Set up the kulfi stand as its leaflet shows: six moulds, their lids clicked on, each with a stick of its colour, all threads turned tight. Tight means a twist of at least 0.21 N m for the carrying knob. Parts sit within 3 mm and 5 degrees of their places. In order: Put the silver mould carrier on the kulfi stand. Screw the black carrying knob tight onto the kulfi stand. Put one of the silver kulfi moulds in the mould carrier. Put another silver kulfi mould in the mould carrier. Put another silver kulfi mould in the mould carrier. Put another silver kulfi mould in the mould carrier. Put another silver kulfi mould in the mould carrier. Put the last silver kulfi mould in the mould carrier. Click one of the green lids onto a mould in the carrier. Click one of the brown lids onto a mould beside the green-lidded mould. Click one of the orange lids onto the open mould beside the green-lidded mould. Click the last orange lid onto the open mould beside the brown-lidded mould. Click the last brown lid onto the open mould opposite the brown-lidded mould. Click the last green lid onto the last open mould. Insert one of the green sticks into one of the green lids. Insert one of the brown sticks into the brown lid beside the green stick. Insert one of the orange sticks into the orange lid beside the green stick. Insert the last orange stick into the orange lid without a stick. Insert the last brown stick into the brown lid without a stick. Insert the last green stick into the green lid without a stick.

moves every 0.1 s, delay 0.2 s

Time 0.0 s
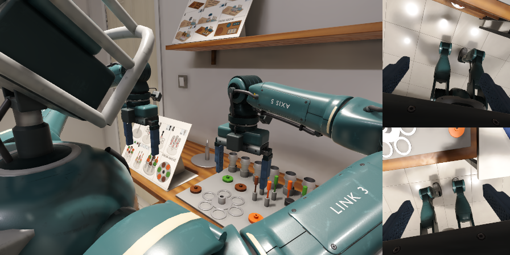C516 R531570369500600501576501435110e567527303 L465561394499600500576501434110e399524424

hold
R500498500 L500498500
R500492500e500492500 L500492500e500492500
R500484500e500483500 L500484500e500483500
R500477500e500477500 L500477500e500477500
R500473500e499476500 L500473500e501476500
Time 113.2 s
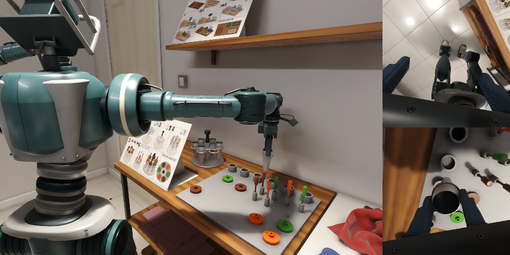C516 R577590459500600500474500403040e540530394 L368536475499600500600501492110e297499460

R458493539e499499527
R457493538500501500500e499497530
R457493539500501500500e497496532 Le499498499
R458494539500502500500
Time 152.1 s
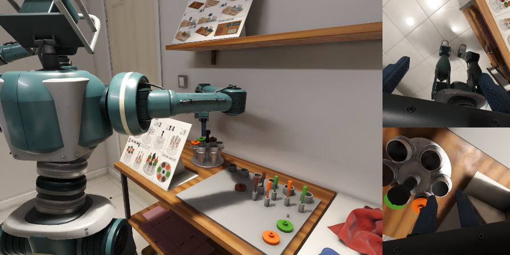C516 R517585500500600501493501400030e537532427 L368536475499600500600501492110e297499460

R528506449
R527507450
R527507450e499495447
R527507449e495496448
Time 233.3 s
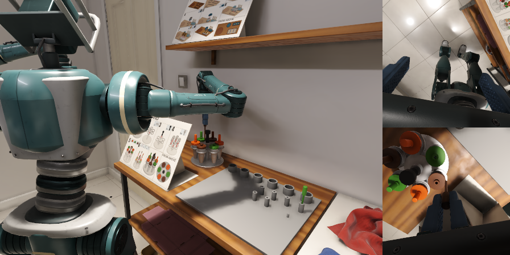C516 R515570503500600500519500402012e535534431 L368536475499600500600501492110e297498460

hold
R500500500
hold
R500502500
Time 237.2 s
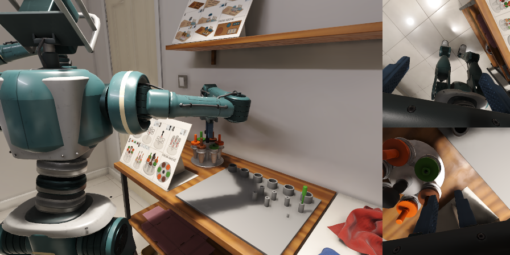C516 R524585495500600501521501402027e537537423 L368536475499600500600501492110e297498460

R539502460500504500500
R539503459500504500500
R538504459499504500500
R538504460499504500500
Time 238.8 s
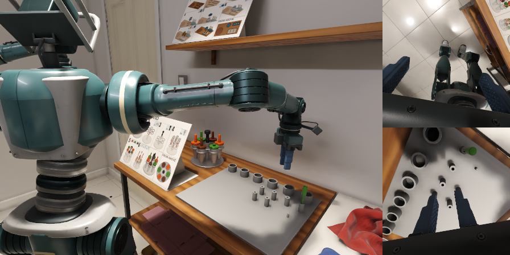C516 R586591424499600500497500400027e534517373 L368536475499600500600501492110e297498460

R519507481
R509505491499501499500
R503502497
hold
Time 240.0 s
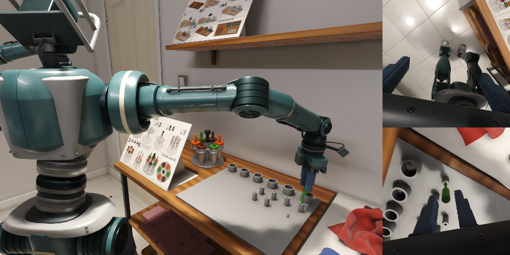C516 R597604411499600502494502400027e536521377 L368536475499600500600501492110e297498460

hold
R500500500
hold
R500500500500500500473
R500500500
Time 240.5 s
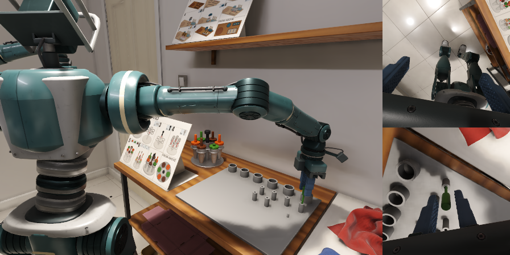C516 R597607411499600503494503400027e537522378 L368536475499600500600501492110e297498460

hold
hold
hold
hold
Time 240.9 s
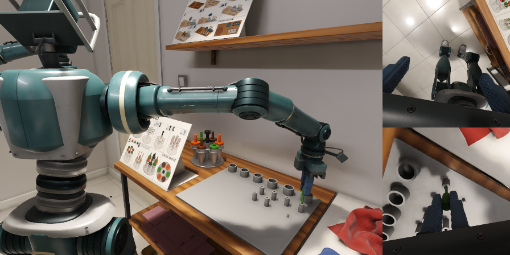C516 R597607411499600503494503400013e537522378 L368536475499600500600501492110e297498460

R500487499
R500475500e497497490
R499471500e497495490
R497475503500499500500
R491480512500495500500
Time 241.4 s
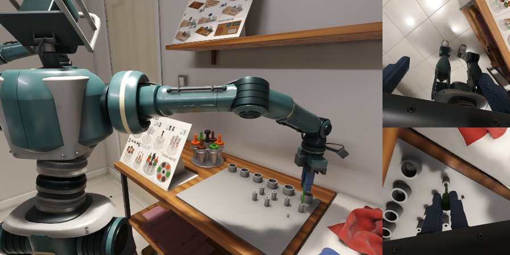C516 R597602411499600503494503400012e536521376 L368536475499600500600501492110e297498460

R483484522500491500500
R475485533500487500500
R469485540500483500500
R466486544500481500500
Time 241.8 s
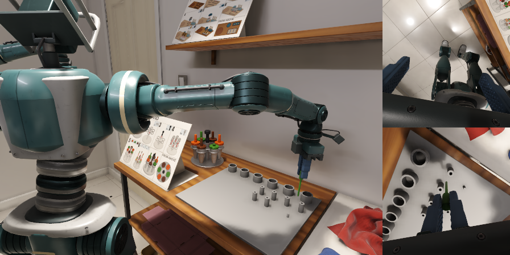C516 R594593416499600503501503400012e534518373 L368536475499600500600501492110e297498460

R466487544500482500500
R466488544500482500500e505505513
R466489544500481500500e506509516
R466489545500481500500e507511520
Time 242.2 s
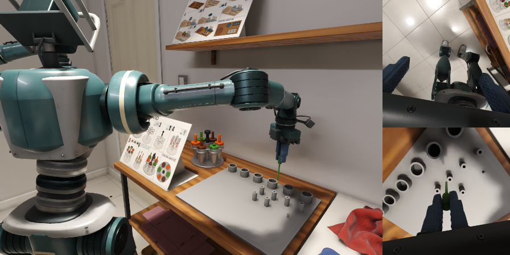C516 R581587434500600502526502403012e535517376 L368536475499600500600501492110e297498460

R465489545500482500500
R466488545500482500500
R466489544500481500500
R465489544500481500500
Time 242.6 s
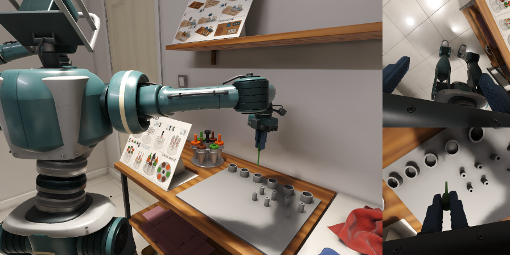C516 R567582453500600502551502414012e538521384 L368536475499600500600501492110e297498460

R466489544499482500500
R466489544499482500500
R466489544500482500500
R466489544500481500500
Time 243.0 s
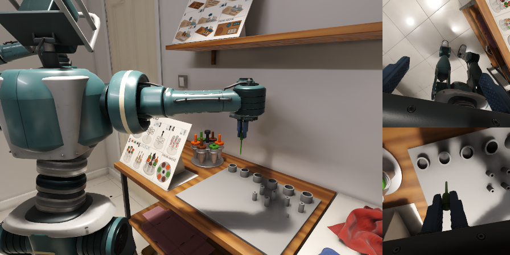C516 R553577472500600501572501431012e541527398 L368536475499600500600501492110e297498460

R466490544500481500500
R466491544500482500500
R468493542500483500500
R474496533500487500500
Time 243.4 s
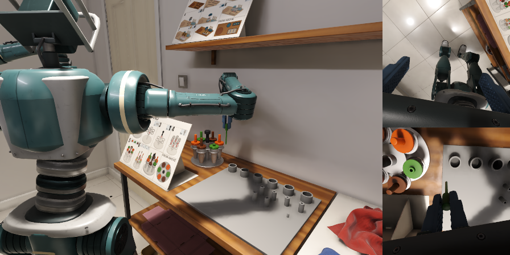C516 R539572492500600500588500453012e539533418 L368536475499600500600501492110e297498460

R482500522500491500500
R492501511501495500500
hold
hold
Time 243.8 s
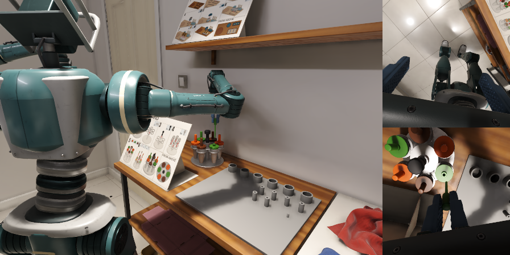C516 R529570506500600499596500471012e534535434 L368536475499600500600501492110e297498460

hold
R501508499
R501516499
R501517499501500500500
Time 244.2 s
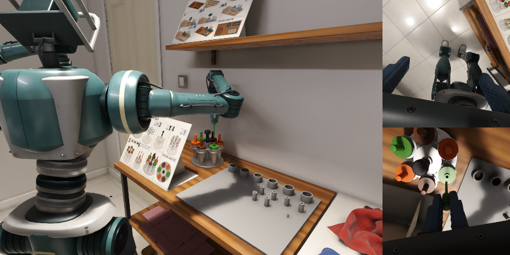C516 R528570507500600500596500473012e533535435 L368536475499600500600501492110e297498460

R501514500
R500511500
R500511500
R500512500
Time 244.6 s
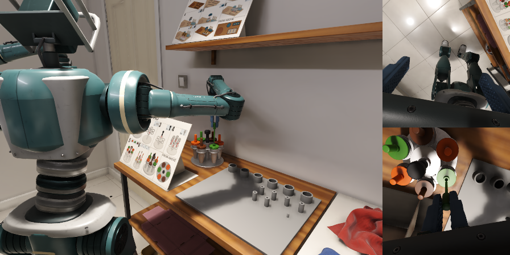C516 R529577507500600501596501473012e534537433 L368536475499600500600501492110e297498460

R501514500
R501519500
R500525499
R500527500
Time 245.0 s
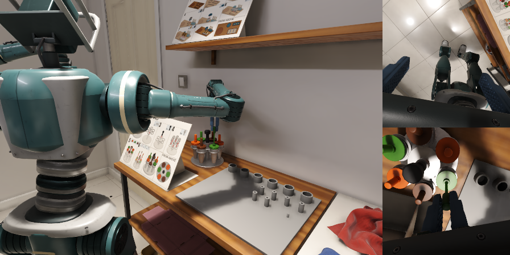C516 R529582507500600501596501473012e534538432 L368536475499600500600501492110e297498460

R500525500
R500519500
R499513500
hold
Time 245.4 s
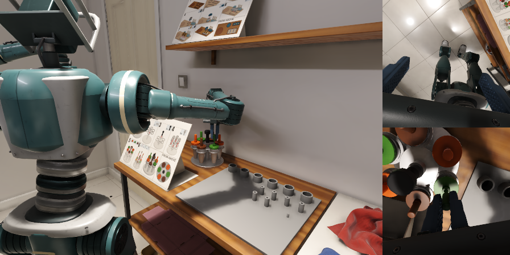C516 R529592507500600501596501473012e534541431 L368536475499600500600501492110e297498460

R500502500
hold
hold
hold
R500500501
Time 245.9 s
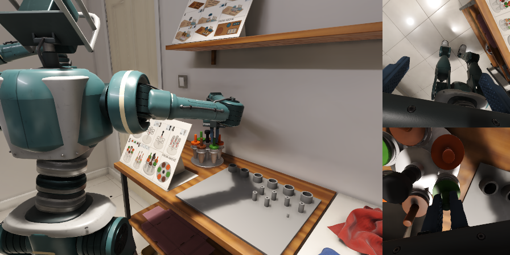C516 R529596507500600501596501473012e534542431 L368536475499600500600501492110e297498460

hold
R499500501500500500515
hold
hold
hold
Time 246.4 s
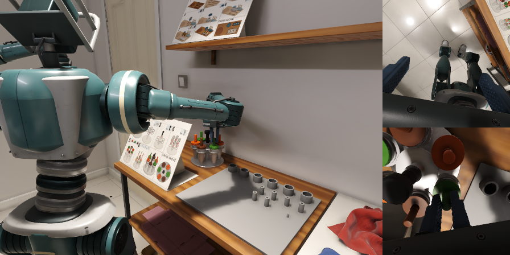C516 R529596507500600501596501473020e534542432 L368536475499600500600501492110e297498460

hold
hold
R500488500
R501477499
R502469494
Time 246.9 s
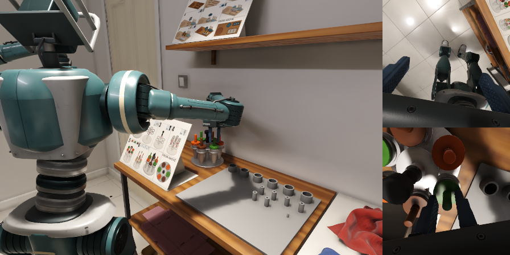C516 R529596507500600501596500473027e534542432 L368536475499600500600501492110e297498460

R504467488500500500523
R508463480
R509460473499500500500
R510461470
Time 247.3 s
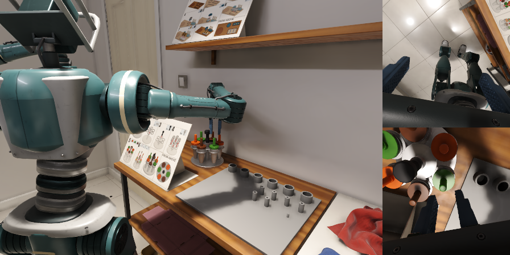C516 R530582504500600501596500473033e535539430 L368536475499600500600501492110e297498460

R510466471
R508477478499500500500
R505488485
R502496492
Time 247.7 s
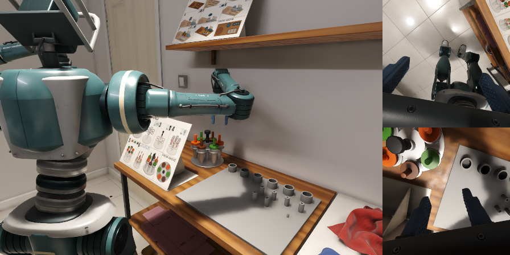C516 R534567491500600501596500473050e539533420 L368536475499600500600501492110e297498460

hold
hold
hold
hold
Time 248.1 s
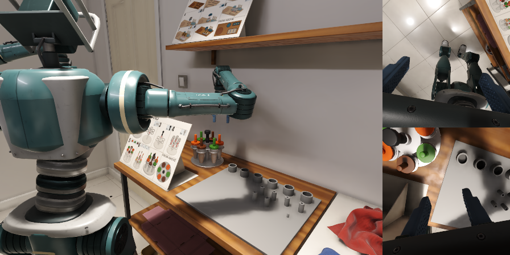C516 R534565488500600500596500473050e539532417 L368536475499600500600501492110e297498460

hold
hold
hold
hold
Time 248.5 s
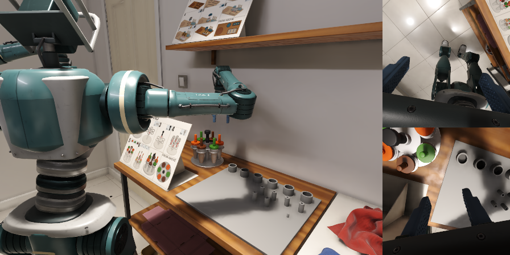C516 R534565488500600500596500473050e539532417 L368536475499600500600501492110e297498460

hold
hold
hold
hold
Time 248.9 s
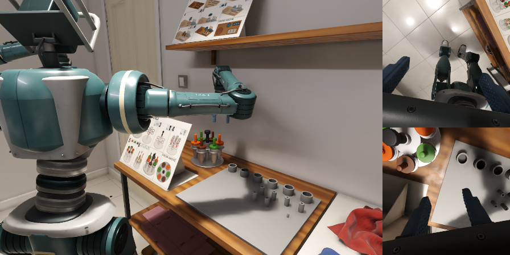C516 R534565488500600500596500473050e539532417 L368536475499600500600501492110e297498460

done
